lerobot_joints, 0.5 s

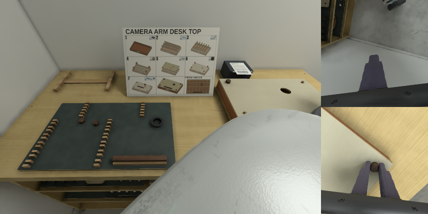R joints 91 127 -86 53 -93 93 28, -59 -792 74, 0 0 -100, -98 21 0, 21. L joints 93 82 -73 123 102 -107 115, 336 369 159, 0 0 -100, -95 31 0, 0. Torso joints 352. Base. Head -42 46. Camera 130 -52 462, 52 -47 -72, -67 -74 0
{"right_j1.pos": 90.6, "right_j2.pos": 127.4, "right_j3.pos": -86.3, "right_j4.pos": 53.5, "right_j5.pos": -92.8, "right_j6.pos": 93.2, "right_j7.pos": 28.2, "right_grip.pos": 16, "left_j1.pos": 93.5, "left_j2.pos": 82.0, "left_j3.pos": -72.7, "left_j4.pos": 122.6, "left_j5.pos": 101.8, "left_j6.pos": -107.1, "left_j7.pos": 114.6, "left_grip.pos": 0, "t1.pos": 351.8, "forward.pos": 0.0, "left.pos": 0.0, "turn_left.pos": 0.0, "pan.pos": -42.0, "tilt.pos": 46.0}

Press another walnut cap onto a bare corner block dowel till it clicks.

{"right_j1.pos": 90.8, "right_j2.pos": 127.6, "right_j3.pos": -86.7, "right_j4.pos": 53.9, "right_j5.pos": -92.8, "right_j6.pos": 92.9, "right_j7.pos": 28.4, "right_grip.pos": 25, "left_j1.pos": 93.6, "left_j2.pos": 81.9, "left_j3.pos": -72.6, "left_j4.pos": 122.5, "left_j5.pos": 101.9, "left_j6.pos": -107.3, "left_j7.pos": 114.8, "left_grip.pos": 0, "t1.pos": 351.6, "forward.pos": 0.0, "left.pos": 0.0, "turn_left.pos": 0.0, "pan.pos": -42.0, "tilt.pos": 46.0}
